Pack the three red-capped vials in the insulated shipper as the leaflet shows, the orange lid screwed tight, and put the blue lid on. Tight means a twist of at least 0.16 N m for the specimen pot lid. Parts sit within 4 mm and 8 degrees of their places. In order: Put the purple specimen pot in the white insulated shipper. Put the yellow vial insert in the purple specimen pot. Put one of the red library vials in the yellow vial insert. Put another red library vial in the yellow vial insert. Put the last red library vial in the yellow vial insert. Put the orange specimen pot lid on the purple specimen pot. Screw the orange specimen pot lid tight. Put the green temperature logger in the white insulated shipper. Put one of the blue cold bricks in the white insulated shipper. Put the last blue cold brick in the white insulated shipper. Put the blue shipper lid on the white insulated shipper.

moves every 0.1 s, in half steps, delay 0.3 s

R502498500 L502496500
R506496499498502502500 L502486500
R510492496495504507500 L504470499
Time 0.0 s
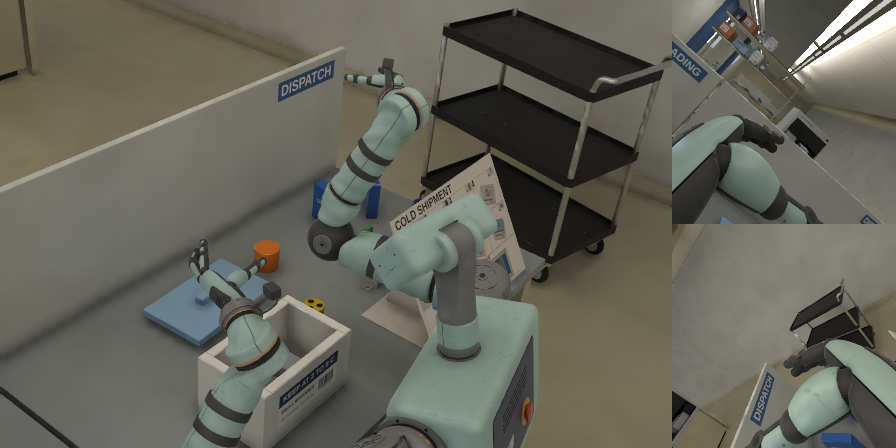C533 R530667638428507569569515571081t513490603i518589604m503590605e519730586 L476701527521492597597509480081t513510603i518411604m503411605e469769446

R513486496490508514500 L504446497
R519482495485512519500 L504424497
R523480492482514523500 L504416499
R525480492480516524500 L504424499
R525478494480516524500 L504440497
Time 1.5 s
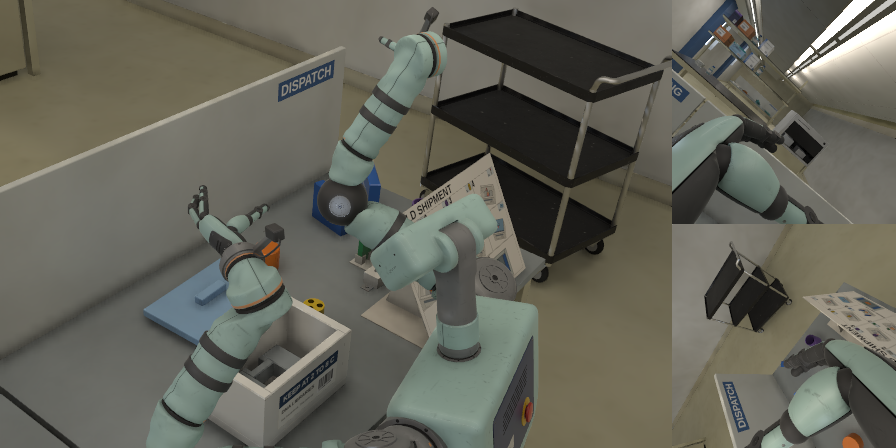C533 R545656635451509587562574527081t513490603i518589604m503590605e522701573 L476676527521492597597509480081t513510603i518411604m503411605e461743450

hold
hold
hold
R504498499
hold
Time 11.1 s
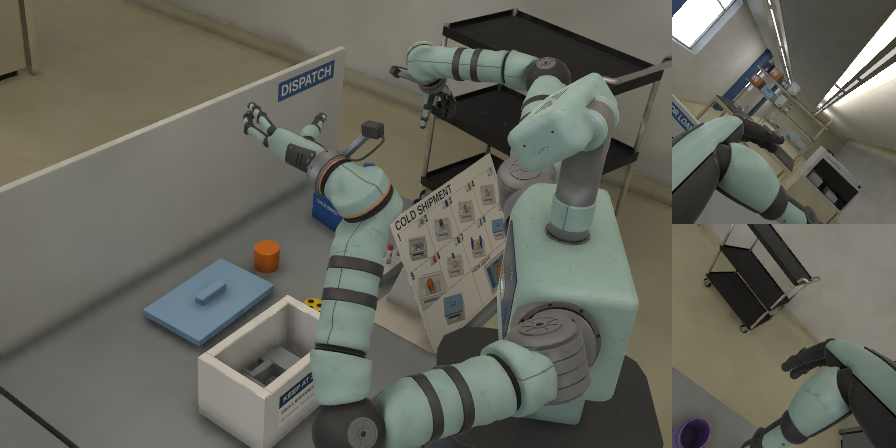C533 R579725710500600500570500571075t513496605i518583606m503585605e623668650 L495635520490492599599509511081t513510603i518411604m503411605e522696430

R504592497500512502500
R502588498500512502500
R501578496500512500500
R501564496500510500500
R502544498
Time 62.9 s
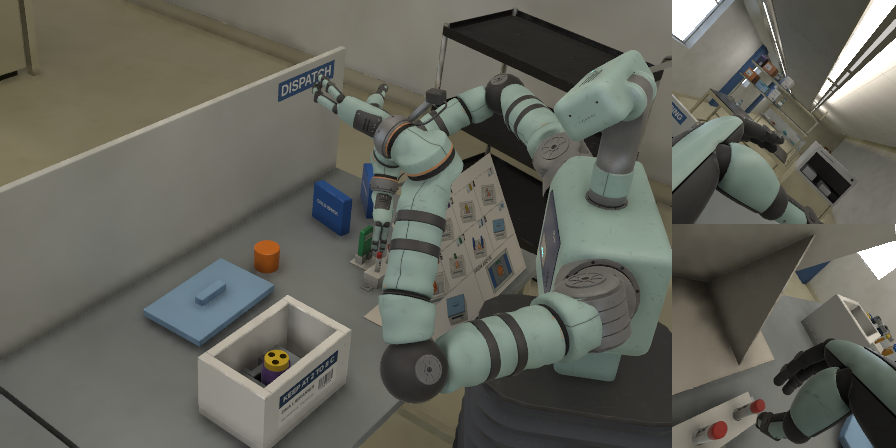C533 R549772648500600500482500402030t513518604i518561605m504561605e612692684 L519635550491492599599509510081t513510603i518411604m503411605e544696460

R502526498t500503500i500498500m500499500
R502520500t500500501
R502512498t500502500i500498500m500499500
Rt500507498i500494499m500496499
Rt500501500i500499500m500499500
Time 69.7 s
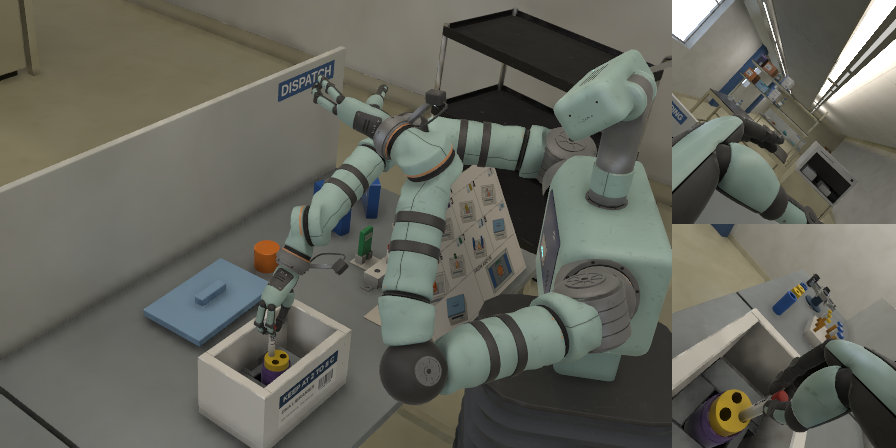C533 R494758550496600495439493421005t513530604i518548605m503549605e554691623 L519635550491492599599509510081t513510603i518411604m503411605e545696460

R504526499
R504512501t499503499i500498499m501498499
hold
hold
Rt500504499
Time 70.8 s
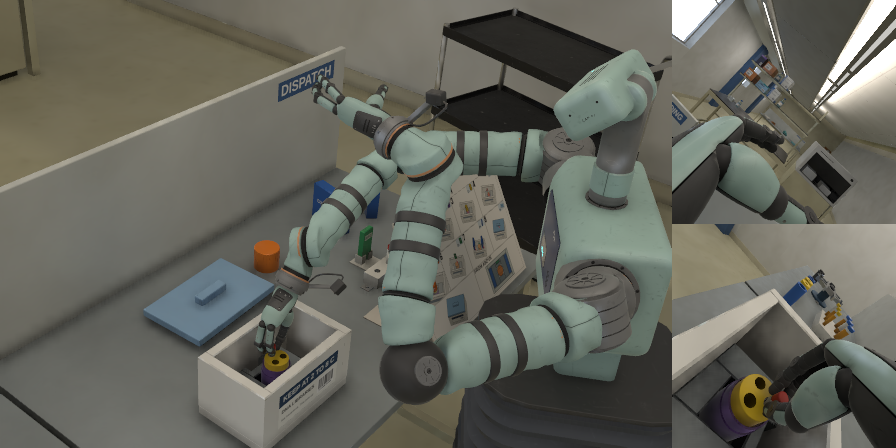C533 R494769550496600495439493421006t512529604i518548604m504549605e554699621 L519635550491492599599509510081t513510603i518411604m503411605e545696460

Rt500499500i500499500m500500499
Ri500501500m500501500
Rt500498500i500502500m500502500
Rt500498500i500503500m500503500
Rt500498500
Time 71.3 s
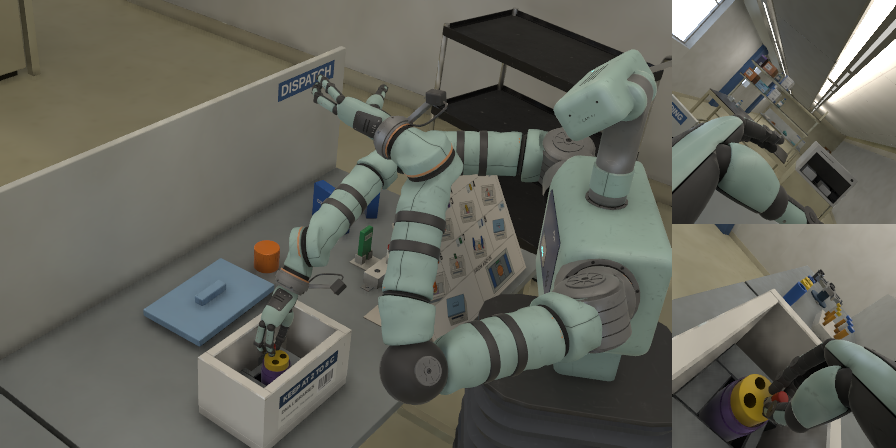C533 R494769550496600495439493421007t512529604i518548605m504549605e554699621 L519635550491492599599509510081t513510603i518411604m503411605e545696460

Rt500498500i500502500m500503500
Ri500502500
R504492499t500497500i500504500m500503500
R504478499t500492500i500509500m500508500
R503462504
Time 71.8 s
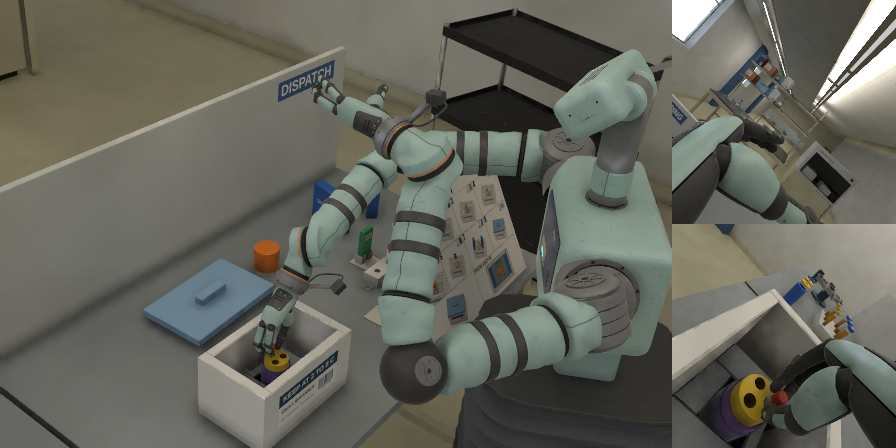C533 R494769550496600495439493421014t512526604i518551605m504553605e554699621 L519635550491492599599509510081t513510603i518411604m503411605e545696460

R504448513
R509442529500496500500e505464532
R517452560502494500500
R522468590502492500500
R524486603500490498500
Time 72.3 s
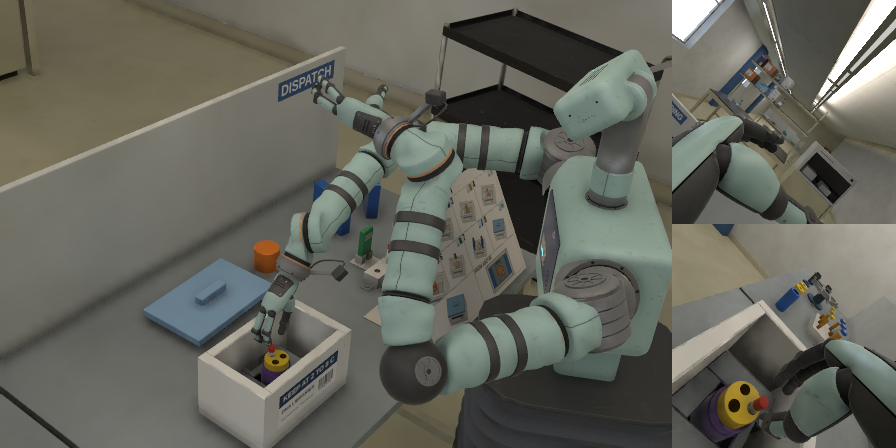C533 R494760552496600495439493421029t512518604i518560605m504561605e555694623 L519635549491492599599509510081t513510603i518411604m503411605e545696460

R527500607500490498500
R529506607502490498500
R534508602502488498500e545516569
R541510598502488498500
R549510595502490500500
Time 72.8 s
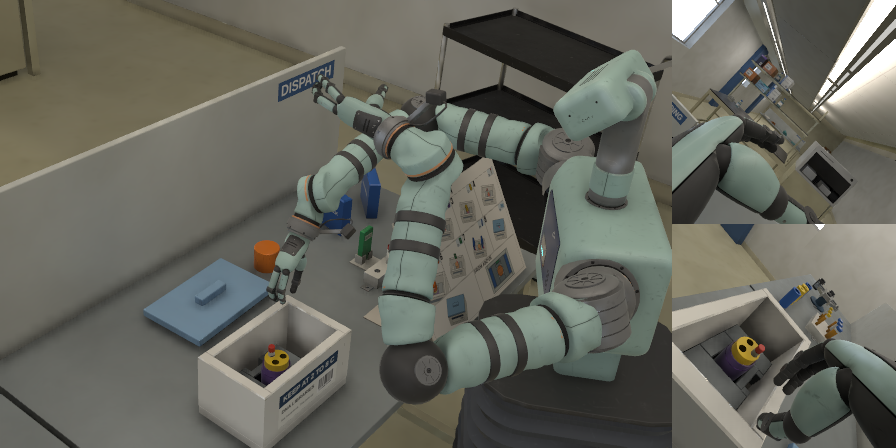C533 R499756577497600495446494416030t512518604i518560605m504561605e562691645 L519635550491492599599509510081t513510603i518411604m503411605e545696460

R555510592502490500500
R559510591502490498500
R562510589502488498500
R566510586502488498500e565498546
R569510583502490498500
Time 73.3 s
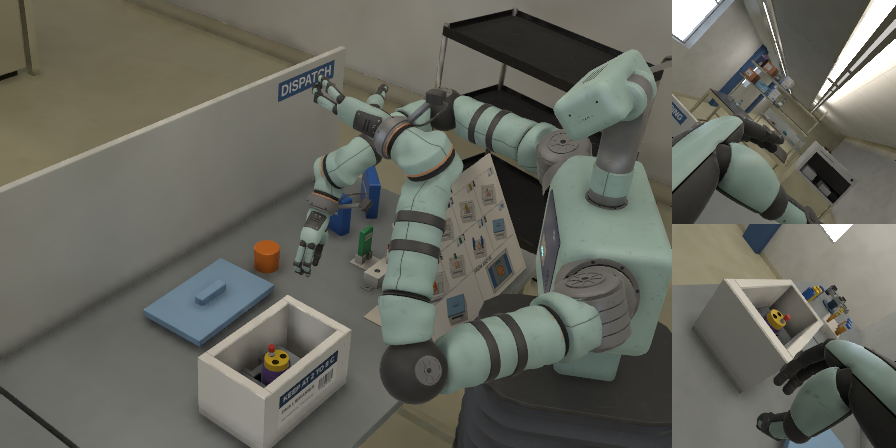C533 R511758604497600497455496411030t512518604i518560605m504561605e577695664 L519635550491492599599509510081t513510603i518411604m503411605e545696460

R571510581502490498500
R573510579502488498500
R574510576502488498500
R574510574502490498500
R572510573502490498500
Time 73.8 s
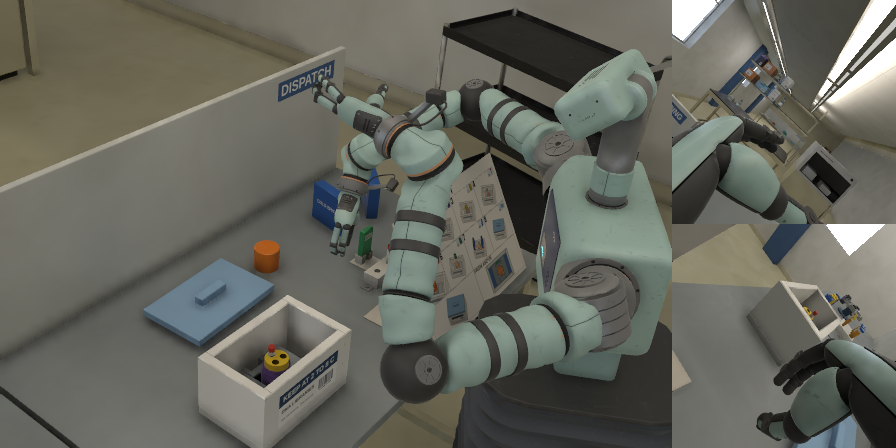C533 R528762628498600498464497407030t512518604i518560605m504561605e596694678 L519635550491492599599509510081t513510603i518411604m503411605e545696460

R569510569502490498500
R565510568502492498500
R562512562502492498500e537480504
R559514557502492500500
R554516552502492500500
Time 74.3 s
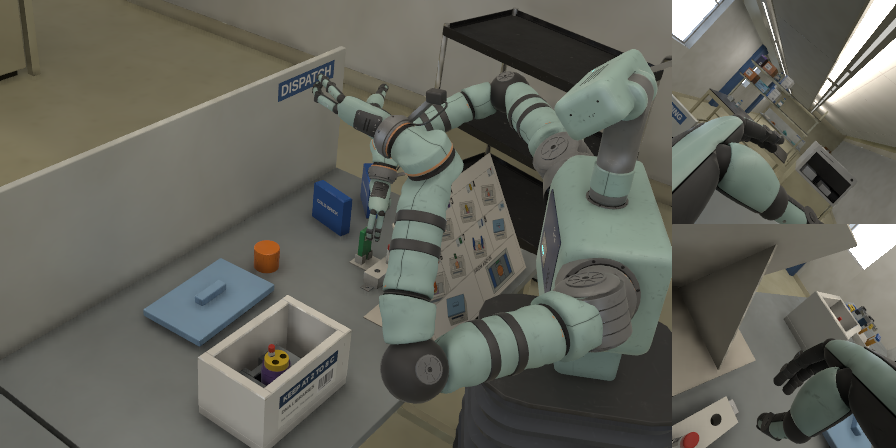C533 R547765649499600499474499404030t512518604i518560605m504561605e614691684 L519635550491492599599509510081t513510603i518411604m503411605e545696460

R546516545500492498500
R532516533
R520516519502498500500
R509508507
R504500499
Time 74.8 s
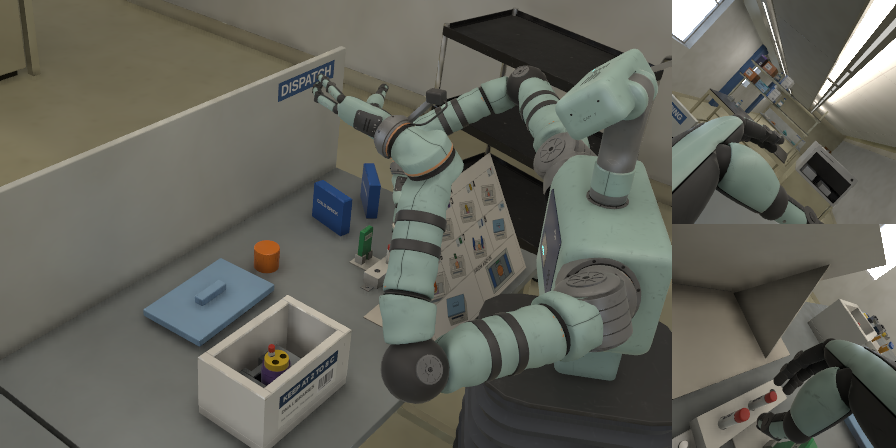C533 R561770664500600499481499402030t512518604i518560605m504561605e624687685 L519635550491492599599509510081t513510603i518411604m503411605e545696460

hold
hold
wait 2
R499496496
hold
hold
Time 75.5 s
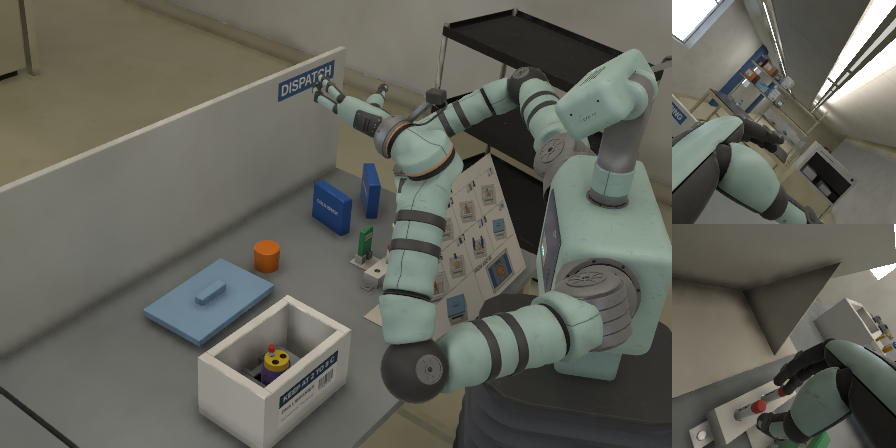C533 R563772666500600500481500402030t512518604i518560605m504561605e624688685 L519635550491492599599509510081t513510603i518411604m503411605e545696460

hold
R501508496t501505500i499497500m500496500
R503522495
R504528497t501505500i500497500m500496500
R502528498t500503500i500497500m500496500
R502522498t500501500i500501500m500500501
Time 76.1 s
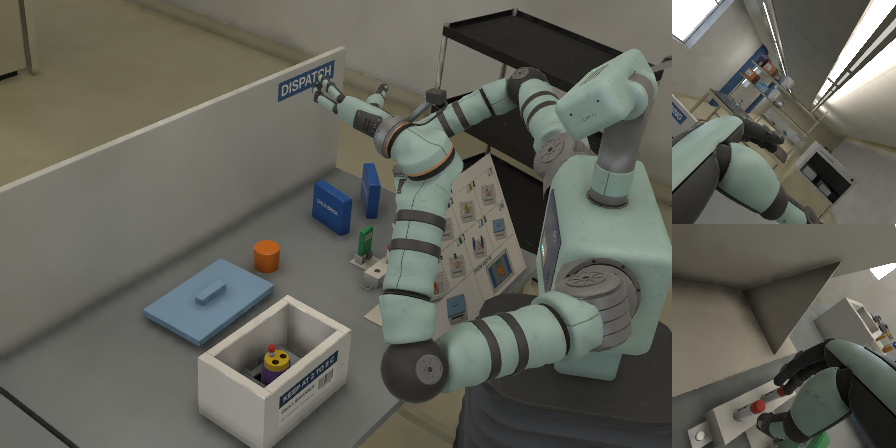C533 R563773666500600500481500402029t512519604i518560605m504560605e624688685 L519635550491492599599509510081t513510603i518411604m503411605e545696460

R502516498t500505499i500498500m500499500
Rt500499500i500500501
R502500498t500503499i500498500m500498499
Rt500498500i500499500m500499500
R502496498t500501500
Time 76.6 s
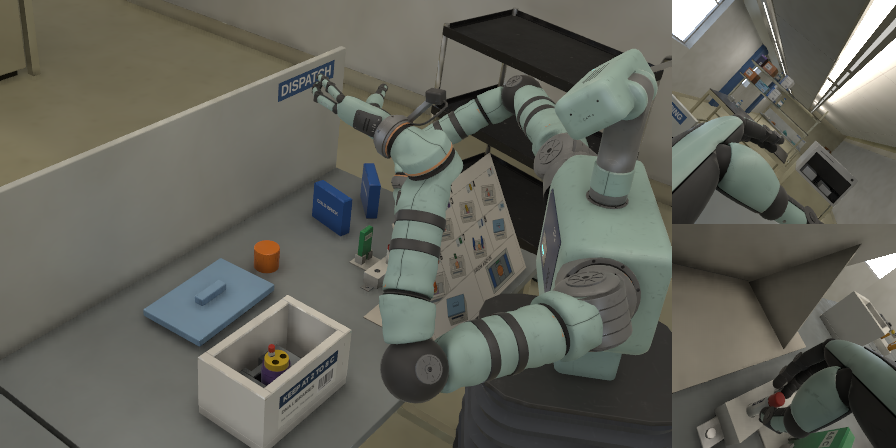C533 R563781666500600499481499402020t513524604i518557605m504556605e622693685 L519635550491492599599509510081t513510603i518411604m503411605e545696460

Rt500499501i500499501m500499501
Rt500503500i500496500m500496500
Rt500503500i500495500m500495500
Rt500504500i500494500m500494500
Rt500503500i500495500
Rt500503500m500497500
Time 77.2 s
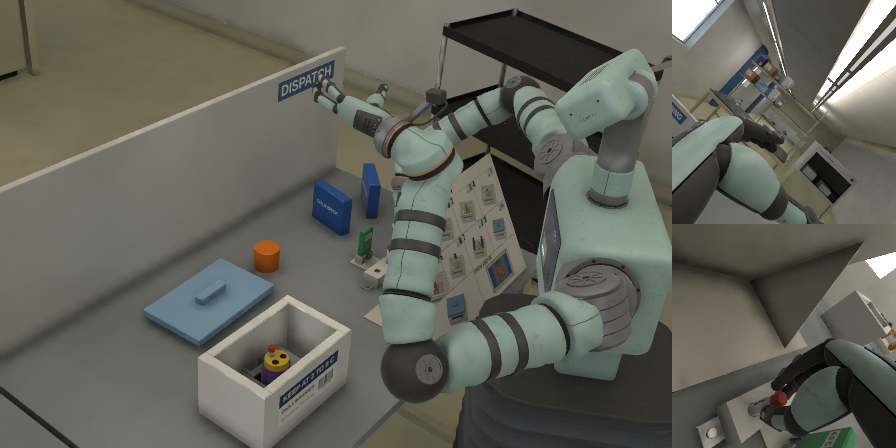C533 R563781666500600500481500402015t513526604i518554605m504553605e622693685 L519635550491492599599509510081t513510603i518411604m503411605e545696460

Rt500501499m500499499
Rt500505499i500496499m500498499
R502494498t500507498i500495498
R502482498m500498499
R502468498t501508498i499495498m500497499
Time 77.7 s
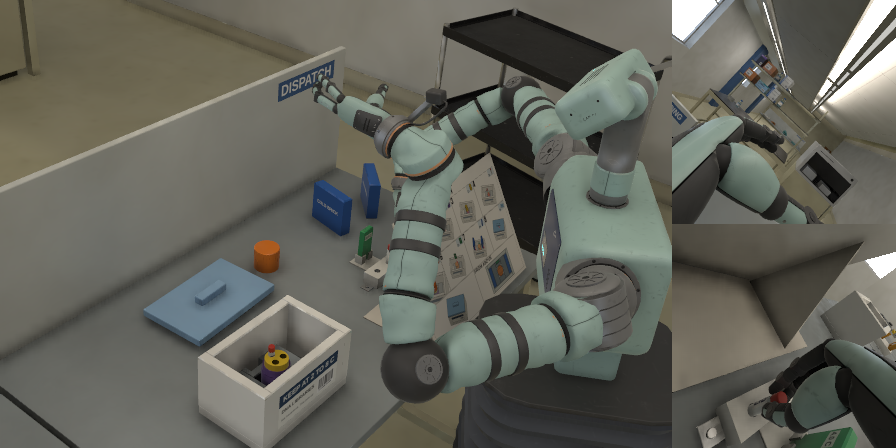C533 R563781666500600500481500402008t513528604i518549606m504548605e622693685 L519635550491492599599509510081t513510603i518411604m503411605e545696460

R502460498
R502452498
R497440492m500497499
R487430486
R471426473500502500500
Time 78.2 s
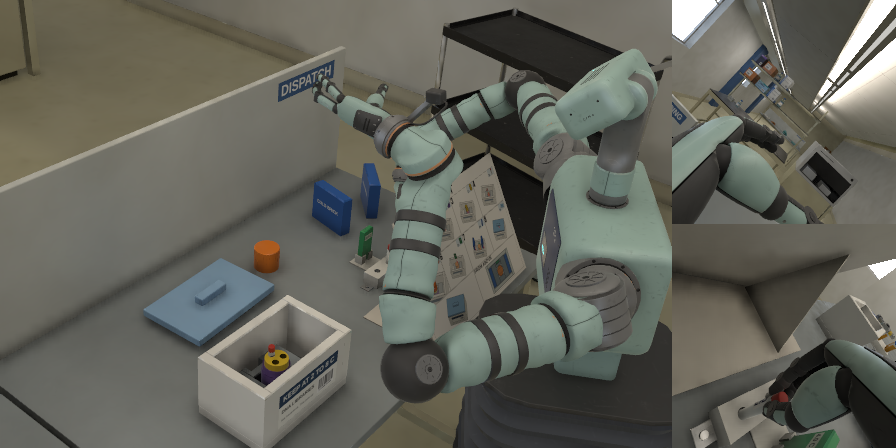C533 R563774666500600500481500402006t513529604i517548605m503548605e624690685 L519635550491492599599509510081t513510603i518411604m503411605e545696460

R452428458
R438444446500502498500
R431460439500504498500e444510495
R426472436500504500500
R427480431500504502500
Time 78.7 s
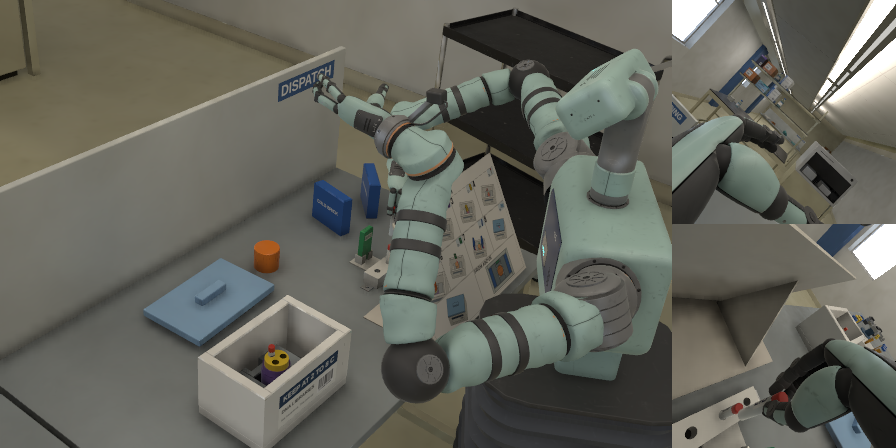C533 R554756658500600500480500402006t513529604i517548605m503548605e624684685 L519635550491492599599509510081t513510603i518411604m503411605e545696460

R433482428500506502500
R438482424
R443482419498504502500
R446482414498504502500
R452482411500504502500e434500469
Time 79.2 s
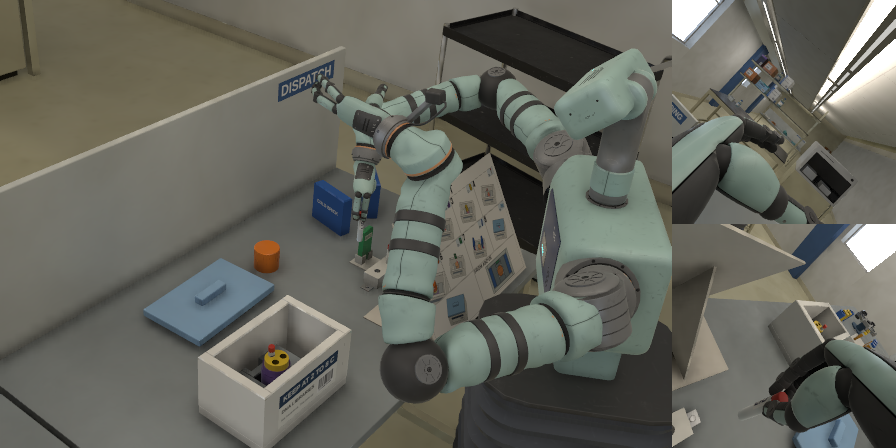C533 R534750639501600501476501403006t513529604i517548605m503548605e607688682 L519635550491492599599509510081t513510603i518411604m503411605e545696460

R456482410500506502500
R460482410
R463482407500504500500
R465482407500504500500
R467482406498504502500e442492449
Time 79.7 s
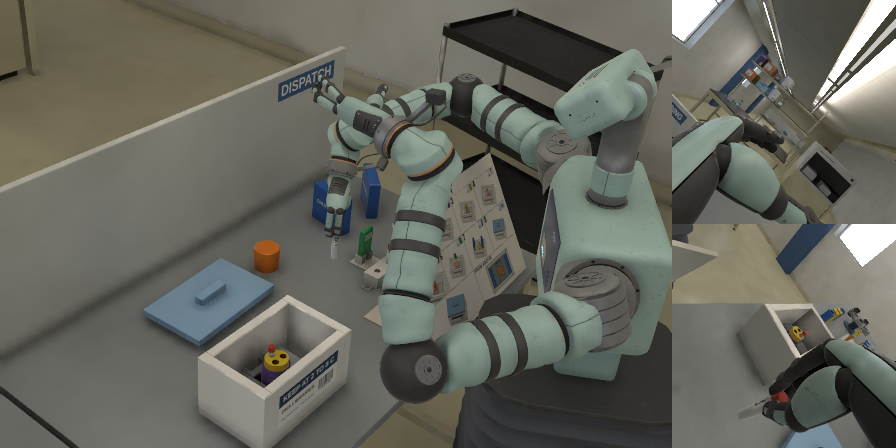C533 R520746615501600500472500404006t513529604i517548605m503548605e589690674 L519635550491492599599509510081t513510603i518411604m503411605e545696460

R469482406498506502500
R471482406
R474484407500504502500
R472486411500504502500
R473490415498504500500
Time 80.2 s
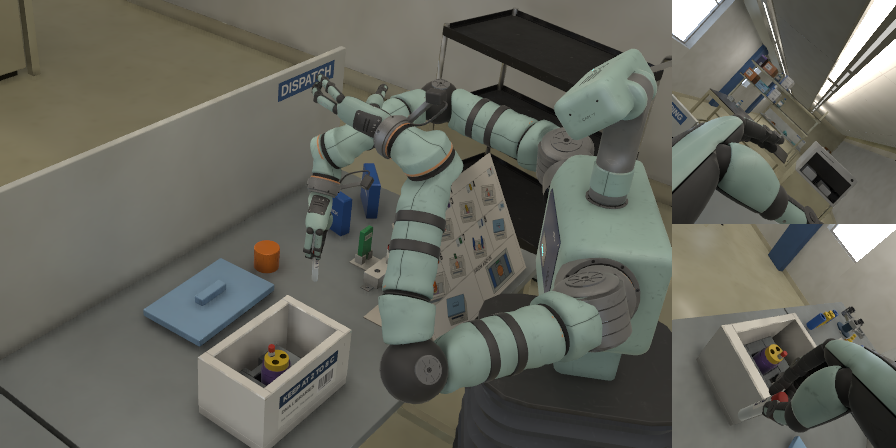C533 R511742588501600500468500405006t513529604i517548605m503548605e572688660 L519635550491492599599509510081t513510603i518411604m503411605e545696460

R476492419498504500500e461494430
R476494423500504502500
R479500428500504502500
R480506434
R483514446498502502500
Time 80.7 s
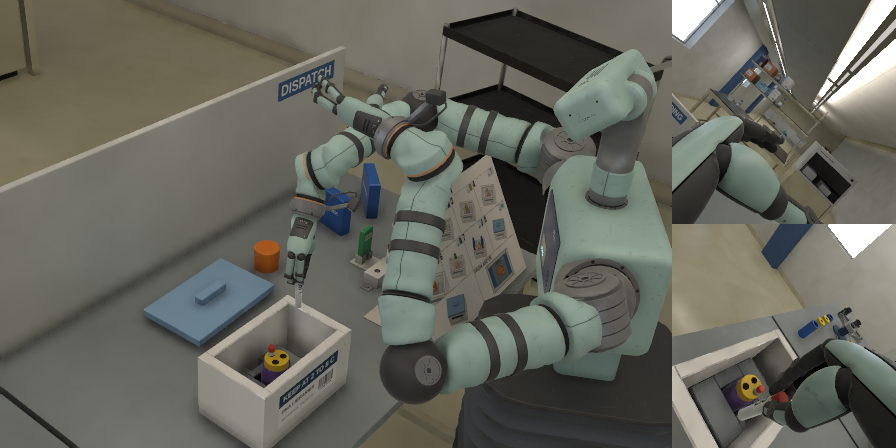C533 R503739564501600500465501406006t513529604i517548605m503548605e560686640 L519635550491492599599509510081t513510603i518411604m503411605e545696460

R490518465
R497518484
R501510496
hold
hold
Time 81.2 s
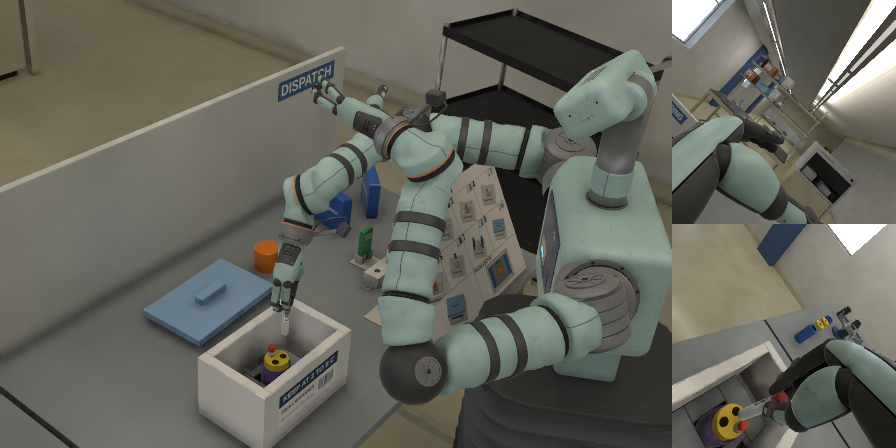C533 R499743549501600500463500407006t513529604i517548605m503548605e555689625 L519635549491492599599509510081t513510603i518411604m503411605e545696460

R503498504500502500500
hold
hold
Rt500508498i500496499
R504496501
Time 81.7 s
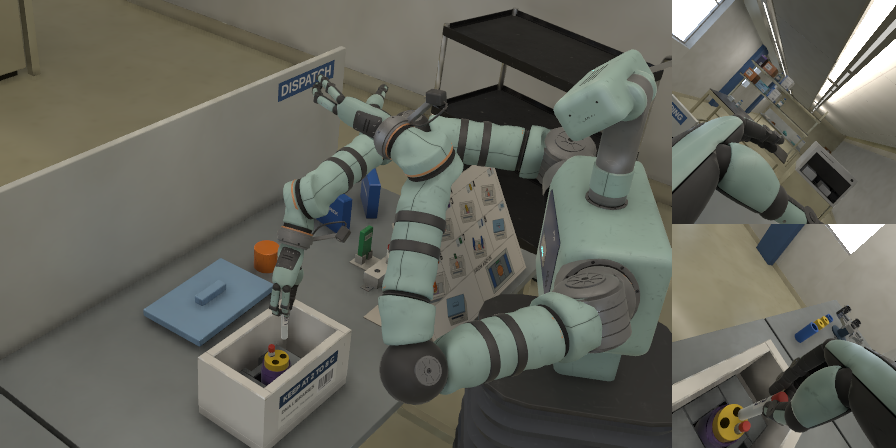C533 R499745549501600500463500407006t513529604i517548605m503548605e555690624 L519635550491492599599509510081t513510603i518411604m503411605e545696460

R505504503498500502500
R505518505497500505500
R505530505
R505540503
R504538501
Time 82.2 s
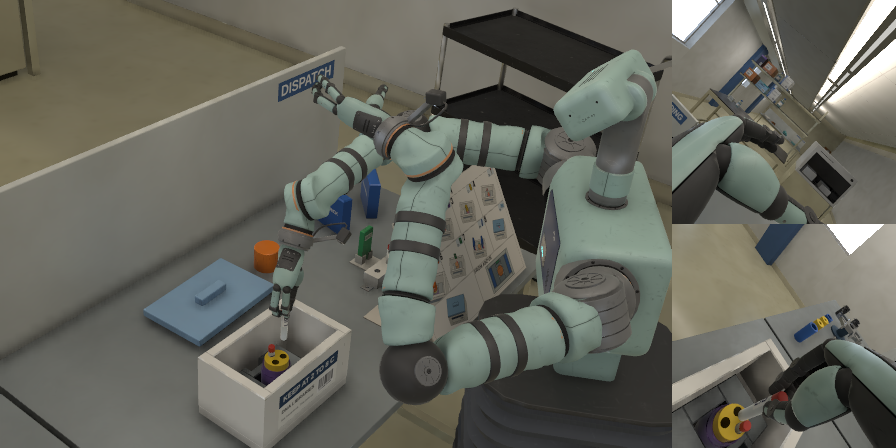C533 R499746549499600499462499407006t513530604i518548606m503548605e555691624 L519635550491492599599509510081t513510603i518411604m503411605e545696460

R504526501
R502516502
R502512502e499506494
R504516501
R504526499
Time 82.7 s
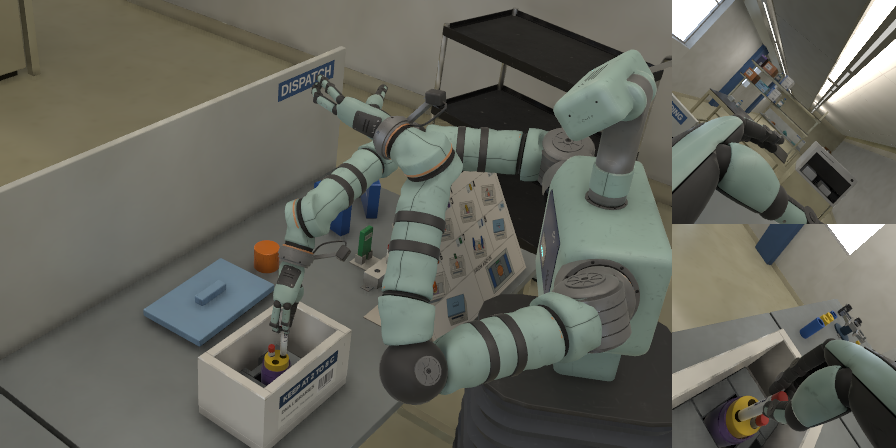C533 R499755549499600499463498407006t513530604i518548606m503548605e555697625 L519635550491492599599509510081t513510603i518411604m503411605e545696460

R502534500
R502538502
R502536502
R504528501
R504518501
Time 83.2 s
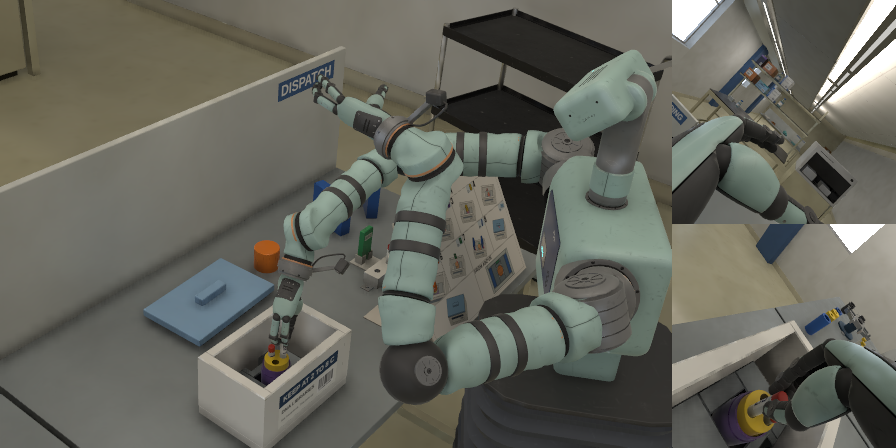C533 R499763549499600499462498407006t513530604i518548606m503548605e555701623 L519635550491492599599509510081t513510603i518411604m503411605e545696460

hold
hold
hold
hold
R503496504
hold
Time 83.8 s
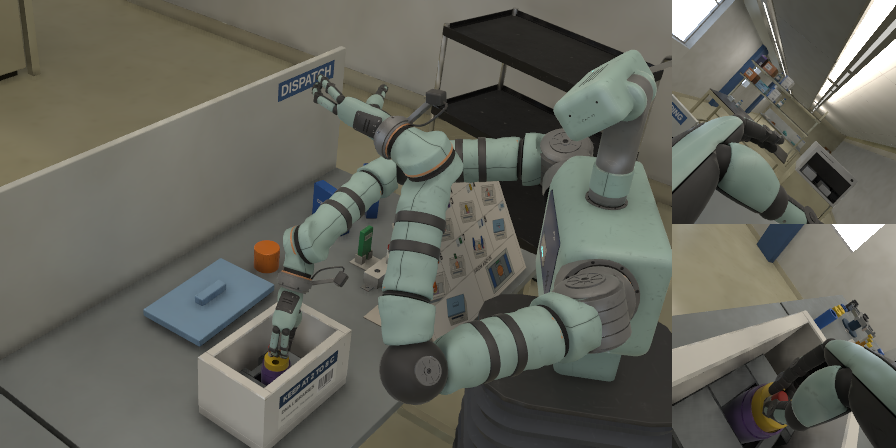C533 R499769549499600499462498407006t513530604i518548606m503548605e555706622 L519635550491492599599509510081t513510603i518411604m503411605e545696460

R505496503
hold
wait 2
R502498502t500504499i500498499m500498499
Rt500499500i500499500m500499500
Ri500501500m500501500
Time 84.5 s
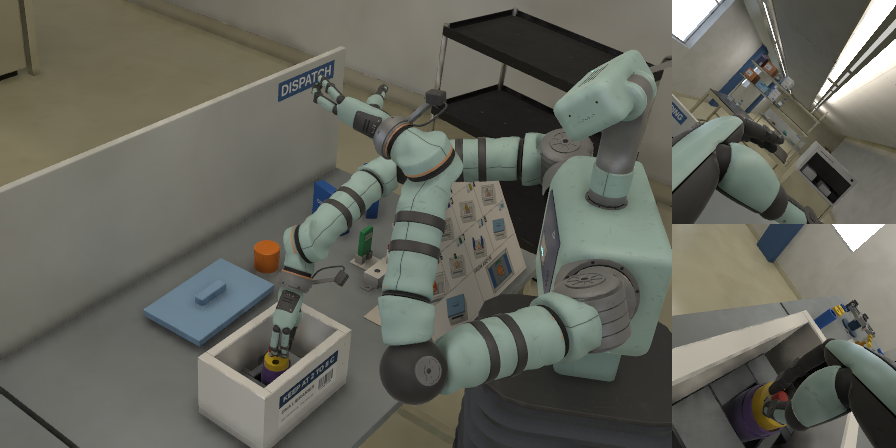C533 R499769549499600499463498407006t513530604i518548606m503548605e556705623 L519635550491492599599509510081t513510603i518411604m503411605e545696460

Rt500498500i500502500m500502500
Rt500498500i500503500m500503500
Rt500497500i500503500m500503500
Ri500504500m500504500
hold
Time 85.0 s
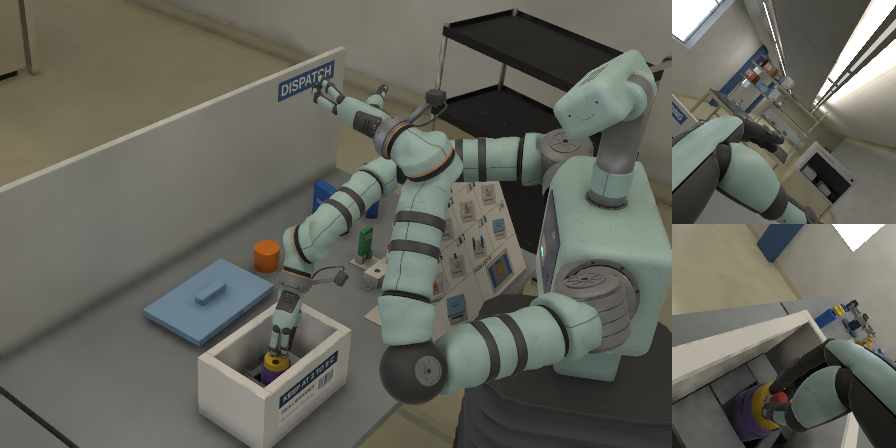C533 R499769549499600499462498407009t513528605i518549606m503549606e556706623 L519635550491492599599509510081t513510603i518411604m503411605e545696460

R502494502
R502478502t500494500i500506500m500506500
R505462503t500492500i500507500m500507500
R504448511
R506440525500498500500e502462526
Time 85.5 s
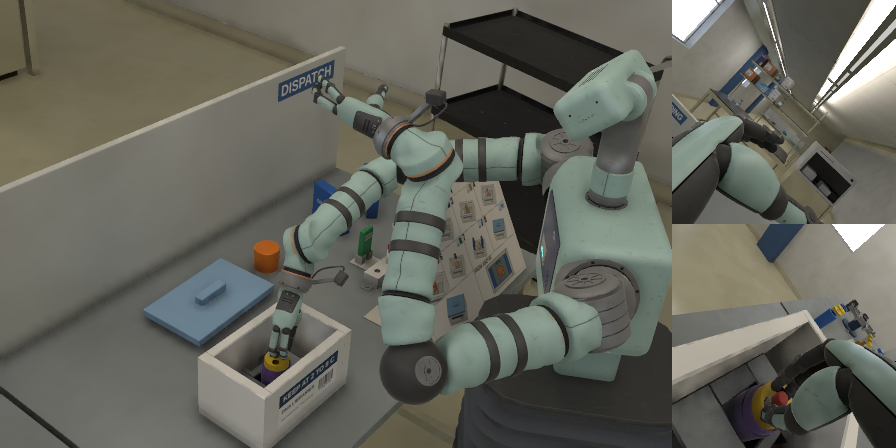C533 R499769550499600499463498407016t512525605i518554606m503554606e556706623 L519635550491492599599509510081t513510603i518411604m503411605e544696460

R510450559500496500500e511468551
R513468589500496500500
R514488603500496500500
R515500607500496498500
R522506606500494498500
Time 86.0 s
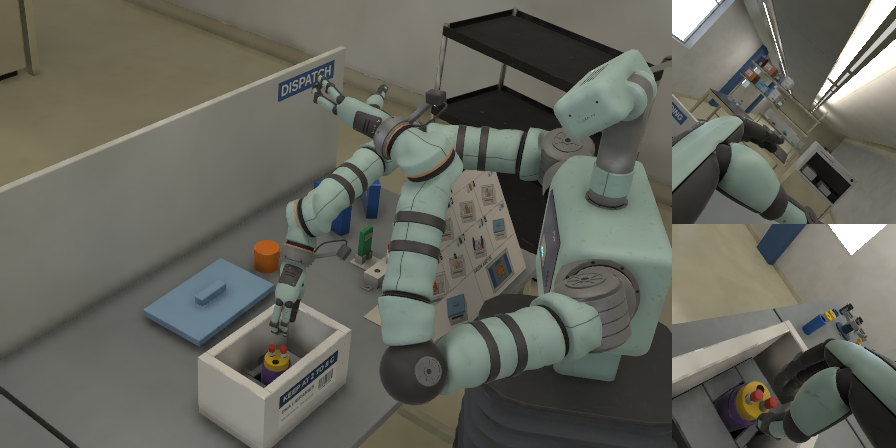C533 R500757556498600499464498407031t512518605i518561606m503561606e556697631 L519635549491492599599509510081t513510603i518411604m503411605e545696460

R528510603e542508566
R538510599502496500500e548504565
R545508596502494500500e551504562
R553508592500494498500e555504559
R556510590502494498500e561502556
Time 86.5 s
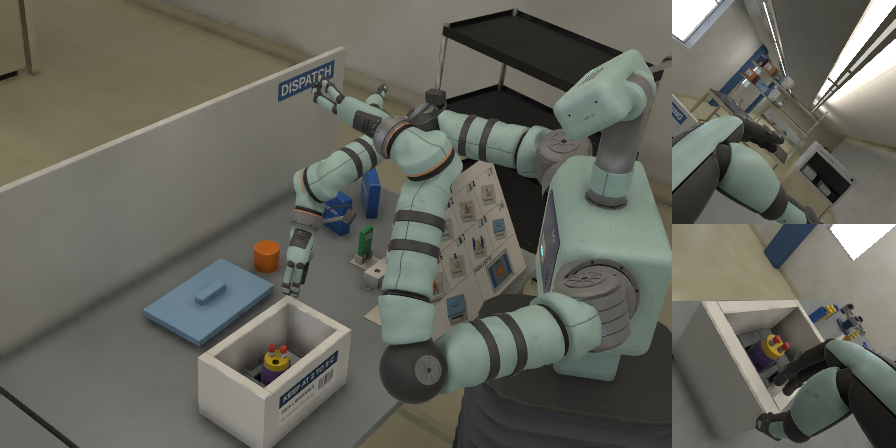C533 R504757585498600498467498406031t512517605i518561606m503561606e567698652 L519635550491492599599509510081t513510603i518411604m503411605e545696460

R560510587e560500551
R563510582500496498500e565496548
R567510580500494498500
R569508579502494498500
R570510577502494498500
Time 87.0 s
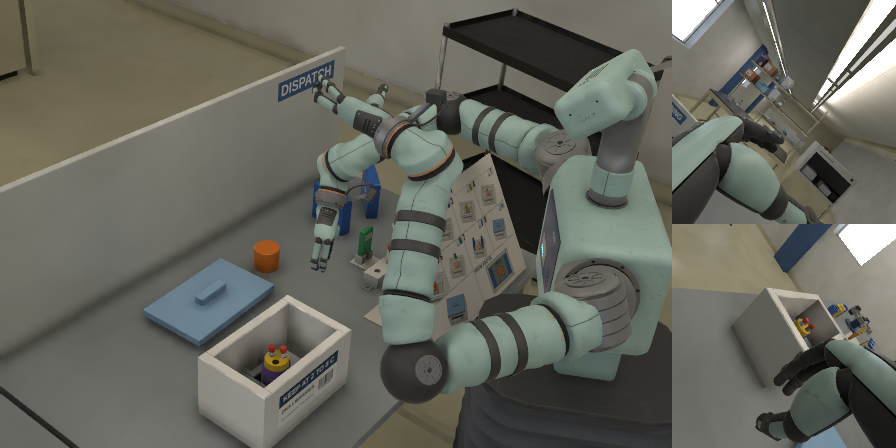C533 R518760611499600499472499404031t512517605i518561606m503561606e583698670 L519635550491492599599509510081t513510603i518411604m503411605e545696460

R570510575
R567510572500496500500
R563512568500496500500
R560514565502496498500
R555514561502496498500
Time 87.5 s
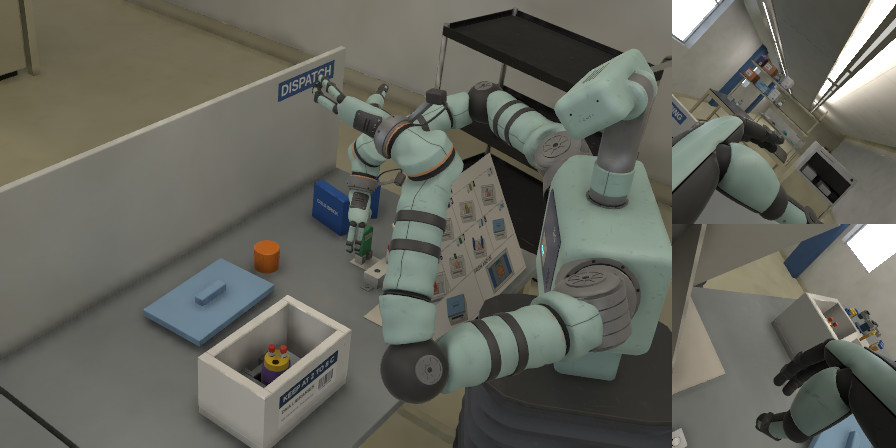C533 R536763634499600500476499403031t512517605i518561606m503561606e604696681 L519635550491492599599509510081t513510603i518411604m503411605e545696460

R550514554500496498500
R545518547500496500500
R532518533e513494502
R519516517
R509508507
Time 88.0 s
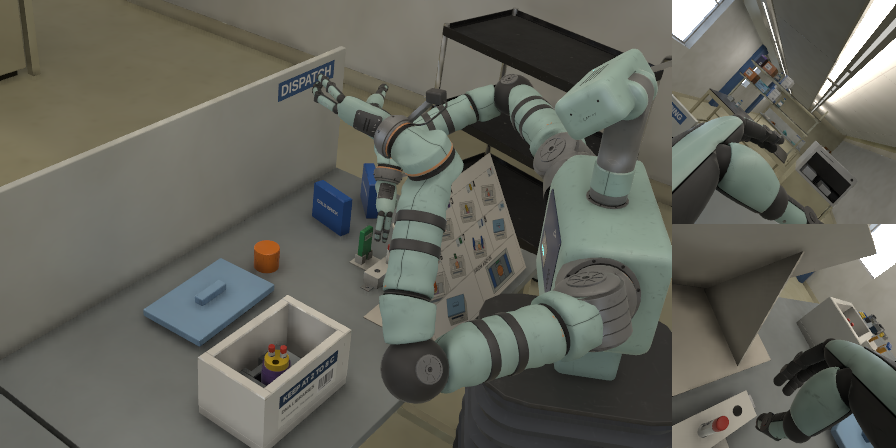C533 R551768652500600499480499402031t512517605i518561606m503561606e618692685 L519635550491492599599509510081t513510603i518411604m503411605e545696460

hold
hold
hold
hold
hold
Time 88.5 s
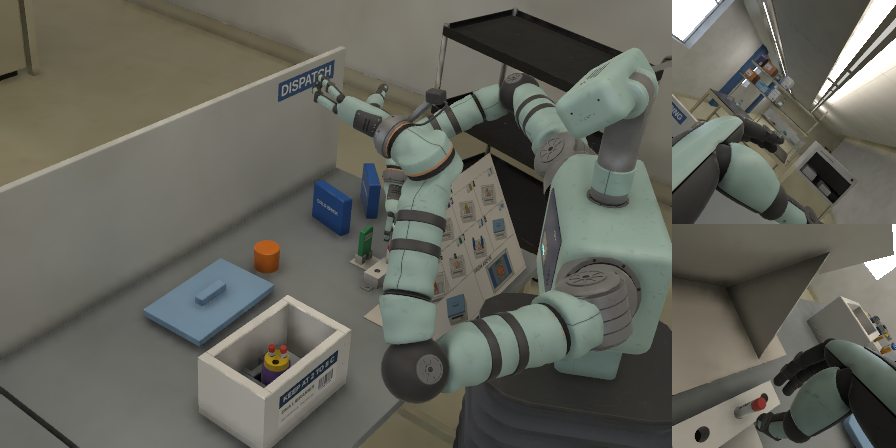C533 R556772658499600500481499402031t512517605i518561606m503561606e621692685 L519635550491492599599509510081t513510603i518411604m503411605e545696460

R501498496
R501498494
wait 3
R502508498502498498500t500506500i500494500m501494500
R501520496t501506499i500496499m501498499
R501526496t500503500i500497500m500497500
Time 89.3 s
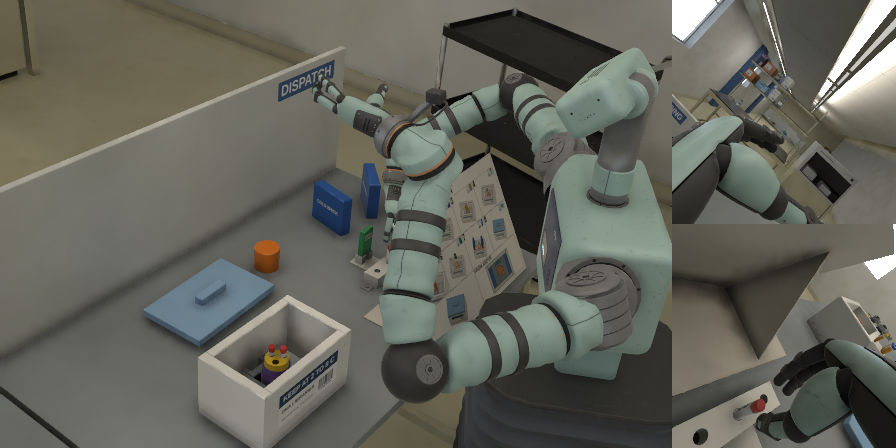C533 R556772657499600500481500402031t512517605i518561606m503561606e620692685 L519635550491492599599509510081t513510603i518411604m503411605e545696460

R501528496t500502500i500498500m500499500
R502524498t500505499i500496499m500497499
R502516498t500501500i500499500m500499500
R502506498t500504499i500497499m500498499
Rt500499500i500501500m500499500
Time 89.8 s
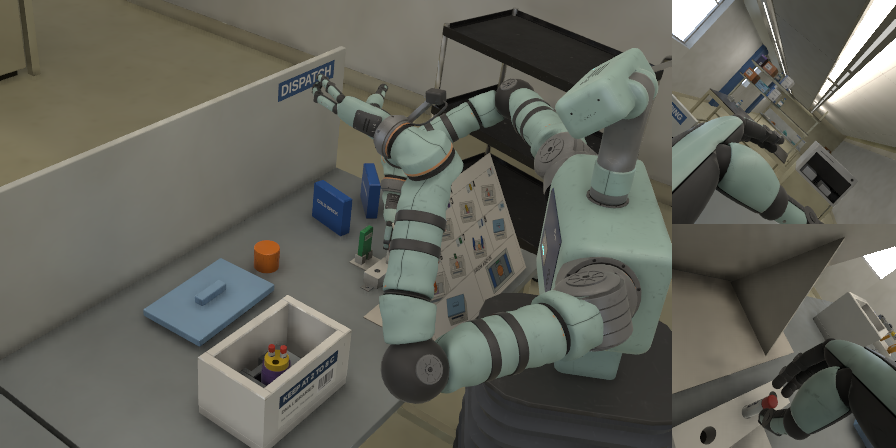C533 R556778657501600500482500402023t513522604i518557605m503557606e618696685 L519635550491492599599509510081t513510603i518411604m503411605e545696460

Rt500502500i500499500
Rt500505499i500497500m500498500
Rt500500501i500500501
Rt500502501i500497501m500496501
Rt500502501i500496501m500496501
Rt500504500i500494500m500495500
